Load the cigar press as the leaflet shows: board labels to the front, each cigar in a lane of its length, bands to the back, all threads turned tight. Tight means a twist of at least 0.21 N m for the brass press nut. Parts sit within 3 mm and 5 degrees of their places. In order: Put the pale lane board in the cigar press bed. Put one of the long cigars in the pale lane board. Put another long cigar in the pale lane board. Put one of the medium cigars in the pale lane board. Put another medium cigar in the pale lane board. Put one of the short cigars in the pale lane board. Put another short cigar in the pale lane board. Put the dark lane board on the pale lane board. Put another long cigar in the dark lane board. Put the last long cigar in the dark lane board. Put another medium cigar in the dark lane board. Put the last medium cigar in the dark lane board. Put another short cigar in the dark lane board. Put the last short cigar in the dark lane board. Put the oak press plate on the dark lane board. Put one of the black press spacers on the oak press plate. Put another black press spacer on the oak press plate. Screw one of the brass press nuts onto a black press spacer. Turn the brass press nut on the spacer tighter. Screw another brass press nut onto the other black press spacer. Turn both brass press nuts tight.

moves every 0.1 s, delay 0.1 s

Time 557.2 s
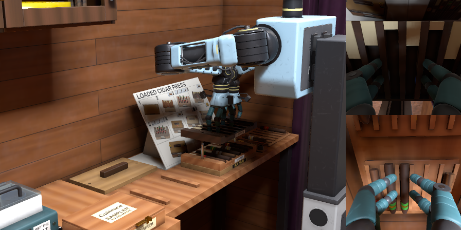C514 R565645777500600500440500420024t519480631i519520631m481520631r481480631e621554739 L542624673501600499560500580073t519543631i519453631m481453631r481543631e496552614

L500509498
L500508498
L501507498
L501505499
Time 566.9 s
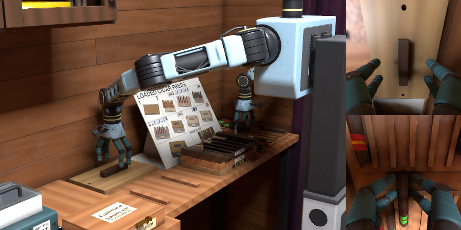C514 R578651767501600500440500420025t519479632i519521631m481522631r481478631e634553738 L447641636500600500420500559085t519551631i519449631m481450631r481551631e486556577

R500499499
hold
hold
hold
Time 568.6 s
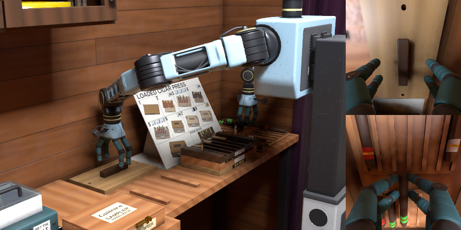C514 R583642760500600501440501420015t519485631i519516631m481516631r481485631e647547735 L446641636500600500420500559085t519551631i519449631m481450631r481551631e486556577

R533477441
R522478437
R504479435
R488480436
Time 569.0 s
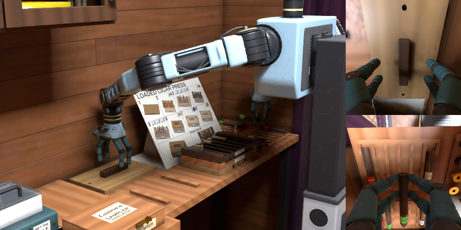C514 R593634742500600501440501420015t519485631i519516631m481516631r481485631e660542729 L447641636500600500420500559085t519551631i519449631m481450631r481551631e486556577

R471482442
R459483448
R451483453e453512525
R448483455
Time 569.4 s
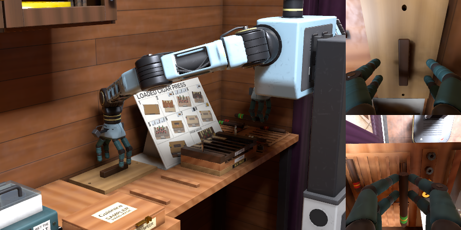C514 R584628723500600501440501420015t519485631i519516631m481516631r481485631e652545733 L447641636500600500420500559085t519551631i519449631m481450631r481551631e486556577

R449484453
R454486449
R459490443
R465494438
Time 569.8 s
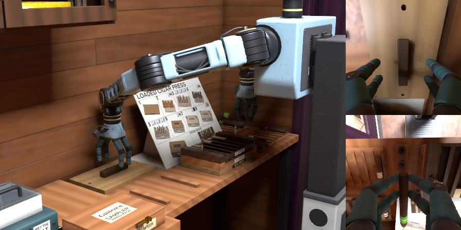C514 R567623707501600501440501420015t519485631i519516631m481516631r481485631e631548739 L446641636500600500420500559085t519551631i519449631m481450631r481551631e486556577

R473499434
R480502432
R484506432498500500500e437519487
R485509434497500499500
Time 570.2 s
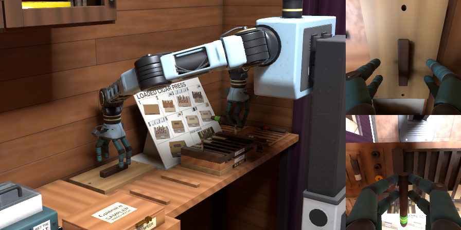C514 R558623686501600501440501420015t519485631i519516631m481516631r481485631e609555737 L446641636500600500420500559085t519551631i519449631m481450631r481551631e486556577

R480515440497500498500
R475521448497500498500
R478526463
R485527477
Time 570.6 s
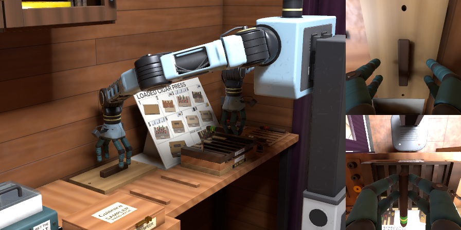C514 R552628666504600499440501420015t519485631i519516631m481516631r481485631e591562729 L446641635500600500420500559085t519551631i519449631m481450631r481551631e486556577

R493520490
hold
hold
hold
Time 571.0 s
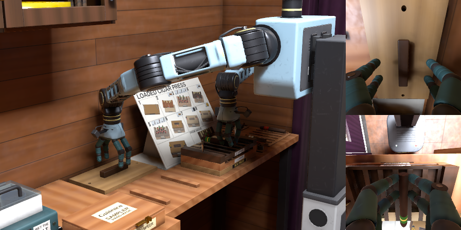C514 R549634662504600498440500420015t519485631i519516631m481516631r481485631e588565726 L446641635500600500420500559085t519551631i519449631m481450631r481551631e486556577

hold
R501500500
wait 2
R502500501
hold
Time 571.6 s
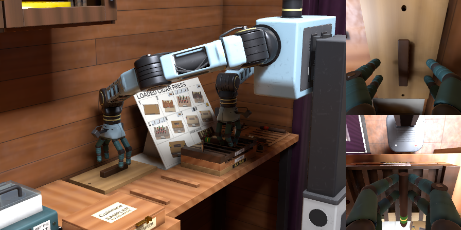C514 R549634662503600497440500420015t519485631i519516631m481516631r481485631e589565726 L446641635500600500420500559085t519551631i519449631m481450631r481551631e486556577

hold
hold
hold
R502503500500499500500
R502507500
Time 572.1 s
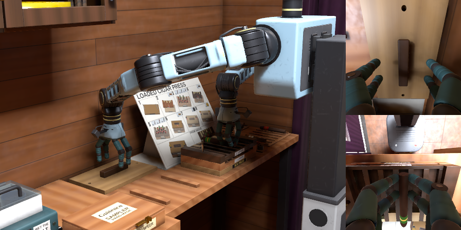C514 R549635663503600497440500420015t519485631i519516631m481516631r481485631e589565726 L446641635500600500420500559085t519551631i519449631m481450631r481551631e486556577

R502509500
R501509500500499500500
hold
R502503500
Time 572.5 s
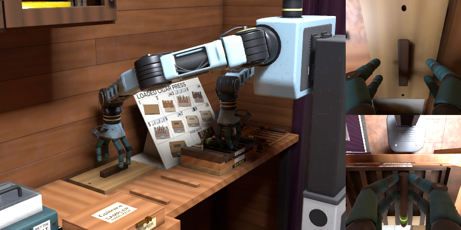C514 R549637663504600497441500419015t519485631i519516631m481516631r481485631e589566726 L446641635500600500420500559085t519551631i519449631m481450631r481551631e486556577

R502501500
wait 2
Rt500504499i500494498m500495499r500505499
Rt500501499i500498499m500498499r500502499
Rt500499500i500501500m500501500r500499500
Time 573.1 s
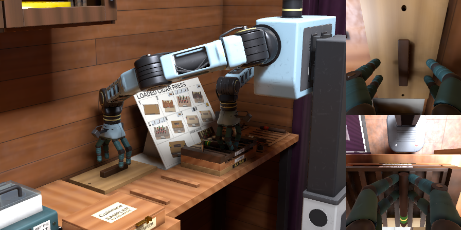C514 R549638663504600498441500419015t519485631i519516631m481516631r481485631e589566726 L446641635500600500420500559085t519551631i519449631m481450631r481551631e486556577

Rt500497500i500503500m500503500r500497500
Rt500496500i500504500m500504500r500496500
Ri500503500
Ri500501500m500501500
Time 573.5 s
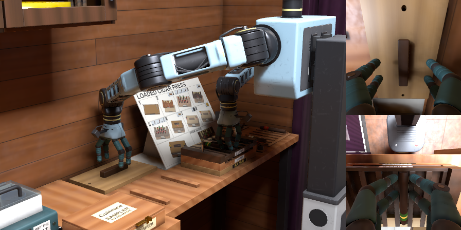C514 R549638663504600498441500419023t519481631i519520631m481520631r481481631e589566726 L446641635500600500420500559085t519551631i519449631m481450631r481551631e486556577

Rm500499500
hold
R501499500
R501497500
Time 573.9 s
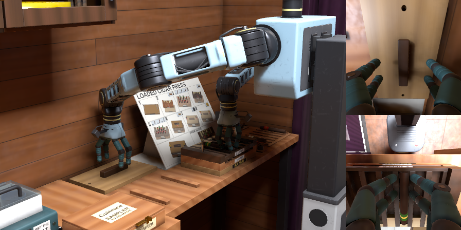C514 R549638663504600498441500419024t519480631i519520631m481519631r481480631e589566726 L446641635500600500420500559085t519551631i519449631m481450631r481551631e486556577

R501491500t500499500
R503485502m500501500
R511484512
R522487526
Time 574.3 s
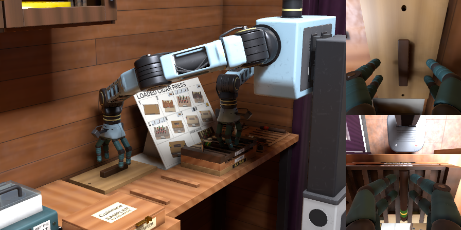C514 R550634663503600498441500419025t519480631i519520631m481520631r481480631e590565727 L446641635500600500420500559085t519551631i519449631m481450631r481551631e486556577

R535493544r500499500e549481528
R544497557501500501500e567477530
R545499567e578474526
R542500573e582473517
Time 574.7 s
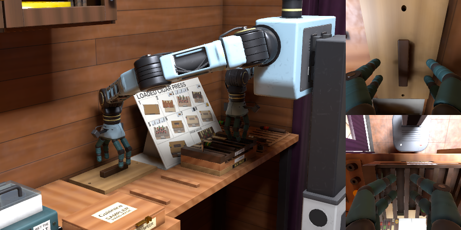C514 R561632680502600498441499419025t519479631i519520631m481520631r481479631e609558737 L446641636500600500420500559085t519551631i519449631m481450631r481551631e486556577

R540501575501501500500
R541502575
R544505573
R545508573502500500500
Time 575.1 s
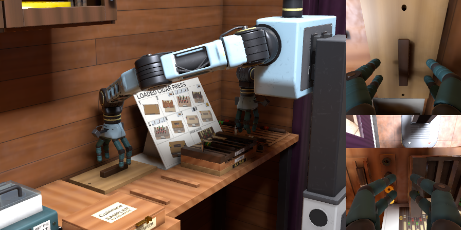C514 R574633705502600498441499419025t519479631i519520631m481520631r481479631e637549738 L447641636500600500420500559085t519551631i519449631m481450631r481551631e486556577

R540509575
R534510578
R528510580
R525510581501501501500
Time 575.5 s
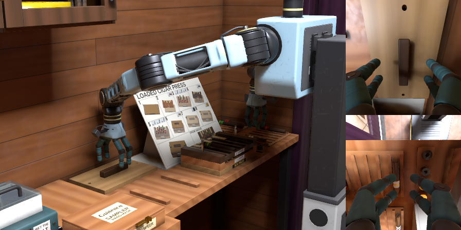C514 R585636731501600499441500419025t519479631i519520631m481520631r481479631e652545733 L447641636500600500420500559085t519551631i519449631m481450631r481551631e486556577

R517510583
R508509583
R488507579502500501500
R470505574e449511519
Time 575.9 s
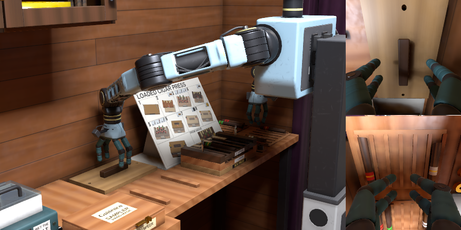C514 R589640758500600498440499420025t519479631i519520631m481520631r481479631e650546734 L447641636500600500420500559085t519551631i519449631m481450631r481551631e486556577

R456505567e436513519
R452505561
R458509546
R468512531
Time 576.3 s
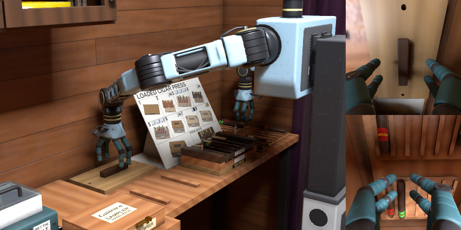C514 R574642779500600498440499420025t519479631i519520631m481520631r481479631e629550739 L446641636500600500420500559085t519551631i519449631m481450631r481551631e486556577

R481511516
hold
hold
hold
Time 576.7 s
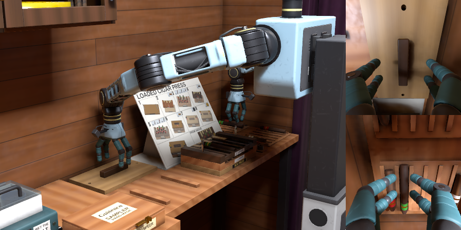C514 R570645784500600499441499420025t519479631i519520631m481520631r481479631e621554739 L447641636500600500420500559085t519551631i519449631m481450631r481551631e486556576

hold
hold
hold
R500499498
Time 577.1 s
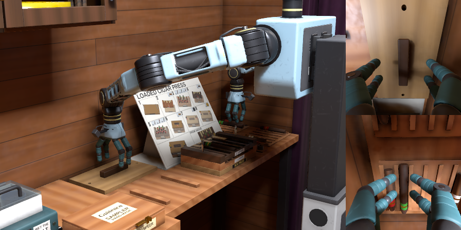C514 R569645784500600500440500420025t519479631i519520631m481520631r481479631e621554739 L446641636500600500420500559085t519551631i519449631m481450631r481551631e486556577

R500498497
hold
hold
R500499498
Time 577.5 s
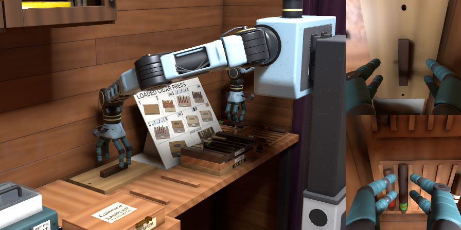C514 R569645783500600500440500420025t519479631i519520631m481520631r481479631e621554739 L447641636500600500420500559085t519551631i519449631m481450631r481551631e486556577

hold
hold
R500499499
hold
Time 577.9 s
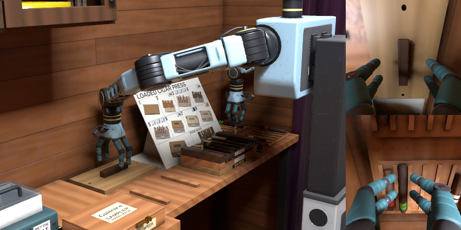C514 R569645783500600500440500420025t519479631i519520631m481520631r481479631e621554739 L447641636500600500420500559085t519551631i519449631m481450631r481551631e486556577

hold
R501505500498500497500t500503500i500497500m500497500r500503500
R501510500496500494500t500505500i500496500m500496500r500504500
R501514500496500494500i500496500r500504500
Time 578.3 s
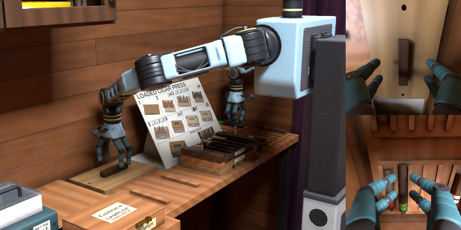C514 R569646783502600498441500420020t519482631i519518631m481518631r481481631e618555738 L447641636500600500420500559085t519551631i519449631m481450631r481551631e486556577

R501514498t500503499i500495499m500496499r500504499
R507509494499500498500t500501500i500499500m500499500r500502500
R514504489
R523500483
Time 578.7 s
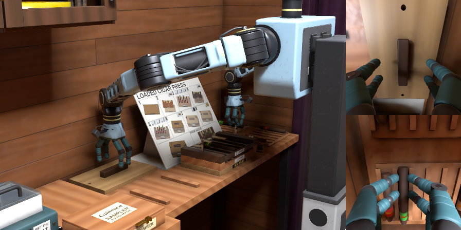C514 R571650782506600496440500420015t519484631i519515631m481516631r481484631e616557738 L446641636500600500420500559085t519551631i519449631m481450631r481551631e486556576

R529500478
R530500477
R527499478
R518499485m500500501
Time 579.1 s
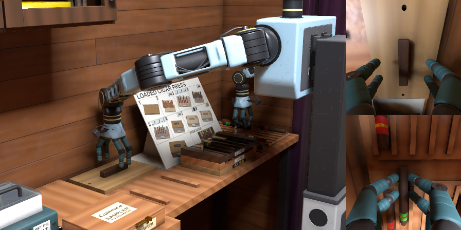C514 R580650776506600496441501420015t519484631i519516631m481516631r481484631e628554739 L447641636500600500420500559085t519551631i519449631m481450631r481551631e486556577

Rm500499501
hold
hold
Rr500501501
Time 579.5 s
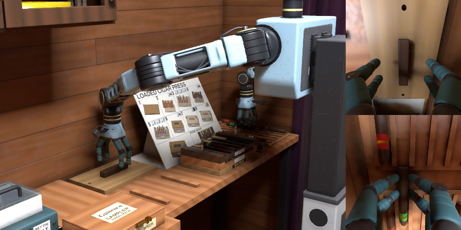C514 R582650774506600496441500420015t519484631i519516631m481516632r481484631e631553738 L447641636500600500420500559085t519551631i519449631m481450631r481551631e486556577

hold
Rm500499499r500502500
R501500499
R502500499
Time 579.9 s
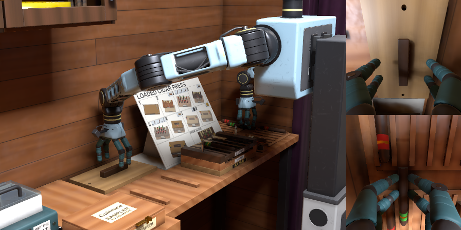C514 R582650774506600496441500420015t519484631i519516631m481516631r481484632e631553738 L447641636500600500420500559085t519551631i519449631m481450631r481551631e486556577

hold
Rm500498499
hold
Rr500502499
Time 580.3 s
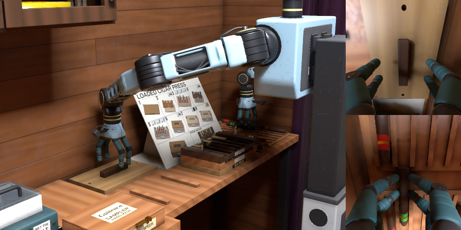C514 R583650774506600496441500420015t519484631i519516631m481516631r481484632e631553738 L447641636500600500420500559085t519551631i519449631m481450631r481551631e486556577

hold
hold
hold
hold
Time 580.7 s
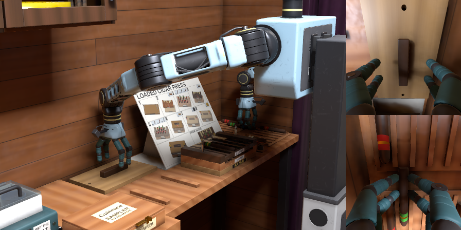C514 R583650774506600495441500420015t519484631i519516631m481516631r481484631e631553738 L447641636500600500420500559085t519551631i519449631m481450631r481551631e486556577

hold
Rm500497500
hold
hold
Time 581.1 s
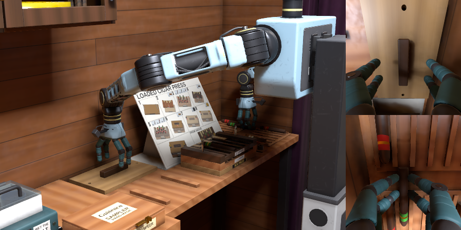C514 R583650774506600495441500420015t519484631i519516631m481516631r481484631e631553738 L447641636500600500420500559085t519551631i519449631m481450631r481551631e486556577

Rm500497499
Rr500502499
Rt500495500i500505500m500502499r500497499
Rm500504499r500495499
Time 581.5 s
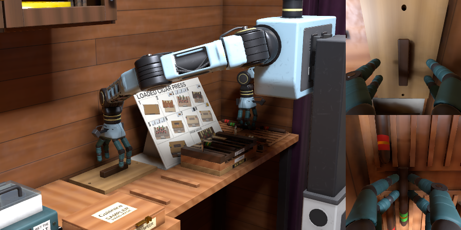C514 R583650774506600495441500420017t519483631i519517631m481516631r481483631e631553738 L447641636500600500420500559085t519551631i519449631m481450631r481551631e486556577

Rm500504499r500495499
Rt500498500m500504500r500497500
Rr500499501
R501501499503500503500
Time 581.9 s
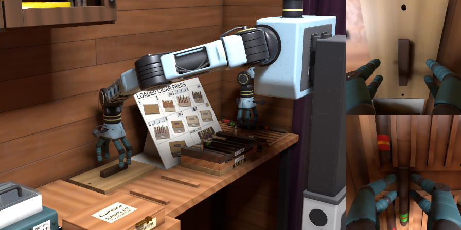C514 R583650774506600495441500420025t519479631i519521631m481521631r481479630e631553738 L447641636500600500420500559085t519551631i519449631m481450631r481551631e486556577

R502503498505500506500
R502503498505500507500
hold
hold
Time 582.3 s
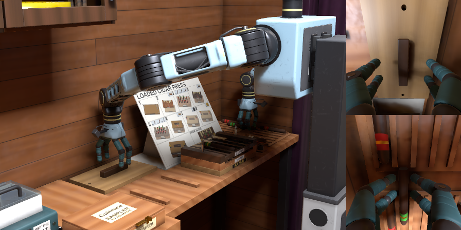C514 R583651774500600500440500420026t519479631i519521631m481521631r481479631e635553738 L447641636500600500420500559085t519551631i519449631m481450631r481551631e486556577

hold
hold
hold
hold
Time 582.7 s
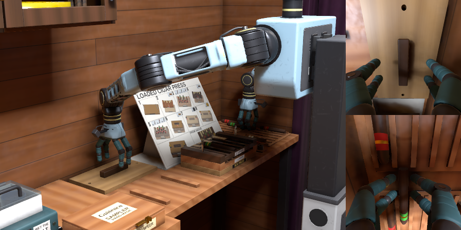C514 R583652774500600500441500420026t519479631i519521631m481521631r481479631e635553738 L447641636500600500420500559085t519551631i519449631m481450631r481551631e486556577

hold
hold
Rt500505500i500495500m500496500r500505500
hold
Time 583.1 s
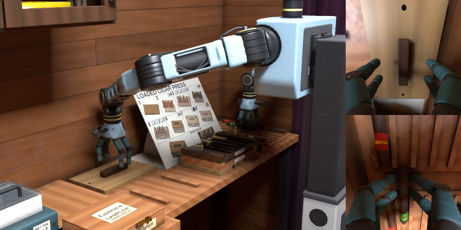C514 R583651774500600500441500420024t519480631i519520631m481521631r481480631e635552738 L447641636500600500420500559085t519551631i519449631m481450631r481551631e486556577

Rt500505500i500495500m500496500r500505500
Rm500496500
Rt500503499i500495498m500496499r500505498
Rt500505498i500492497m500493498r500508497
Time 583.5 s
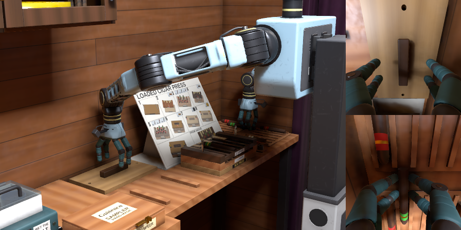C514 R583651774500600500441500420017t519484631i519516631m481517631r481484631e635552738 L447641636500600500420500559085t519551631i519449631m481450631r481551631e486556577

R502496498
R504485496e507491500
R509474490e518485498
R519467476
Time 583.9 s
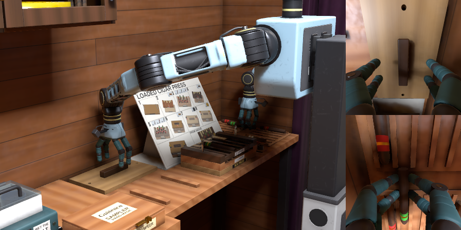C514 R584648773500600500441500420015t519485631i519516631m481516631r481485631e638550738 L446641636500600499420500559085t519551631i519449631m481450631r481551631e486556577

R529466461
R535469450
R534472443
R522475437
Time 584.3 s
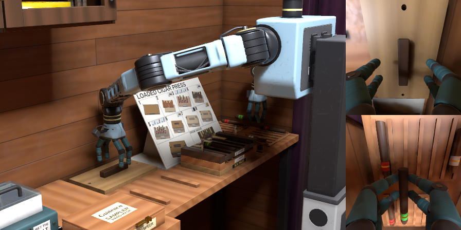C514 R594638759499600501441501420015t519485631i519516631m481516631r481485631e655544732 L447641636500600500420500559085t519551631i519449631m481450631r481551631e486556577

R507478434
R490481433
R477483434
R468484436
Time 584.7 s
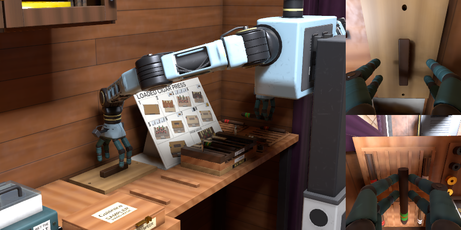C514 R593631738499600501440501420015t519485631i519516631m481516631r481485631e661541728 L447641636500600500420500559085t519551631i519449631m481450631r481551631e486556577

R463484439
R455484445
R450485450e446511526
R447486451499500500500
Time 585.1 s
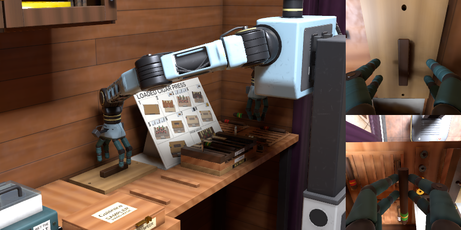C514 R580626720500600501440501420015t519485631i519516631m481516631r481485631e650545734 L447641636500600500420500559085t519551631i519449631m481450631r481551631e486556577

R450487449
R456490444
R462493439
R470497433
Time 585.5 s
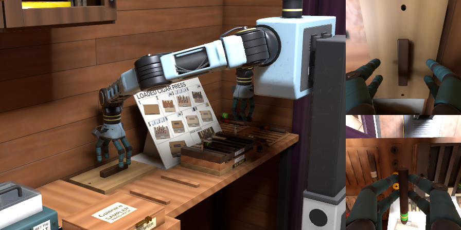C514 R564622702501600501440501420015t519485631i519516631m481516631r481485631e628548740 L446641636500600500420500559085t519551631i519449631m481450631r481551631e486556577

R477503433499500500500
R485515440497499498500
R492526453496499497500e455520488
R496533469e471519489
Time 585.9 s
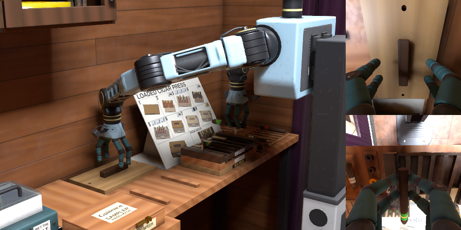C514 R558626682503600499441501419015t519485631i519516631m481516631r481485631e607555737 L446641635500600500420500559085t519551631i519449631m481450631r481551631e486556577

R498531483498500499500
R500521493
hold
R501503500
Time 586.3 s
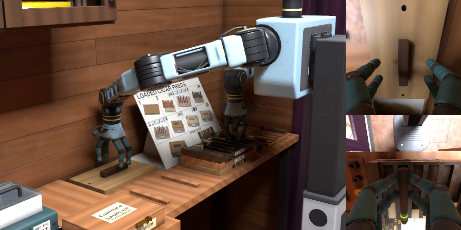C514 R557634677504600498441501419015t519485631i519516631m481516631r481485631e603559735 L446641635500600500420500559085t519551631i519449631m481450631r481551631e486556577

hold
hold
hold
hold
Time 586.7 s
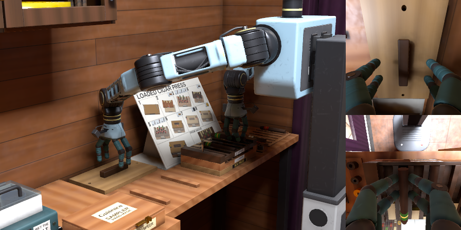C514 R557634677504600497441500420015t519485631i519516631m481516631r481485631e603559735 L446641635500600500420500559085t519551631i519449631m481450631r481551631e486556577

hold
hold
hold
hold
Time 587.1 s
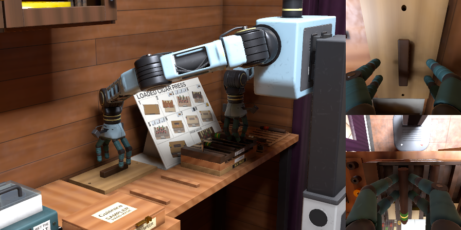C514 R557634677504600497441500419015t519485631i519516631m481516631r481485631e603559735 L446641635500600500420500559085t519551631i519449631m481450631r481551631e486556577

hold
hold
hold
hold
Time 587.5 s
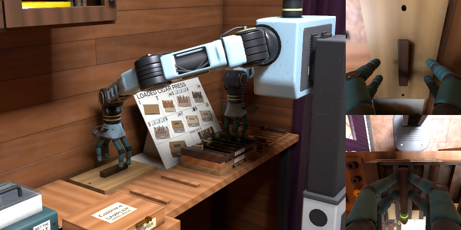C514 R557634677504600497441500419015t519485631i519516631m481516631r481485631e603559735 L446641635500600500420500559085t519551631i519449631m481450631r481551631e486556577

hold
Rm500493497r500506498
hold
hold
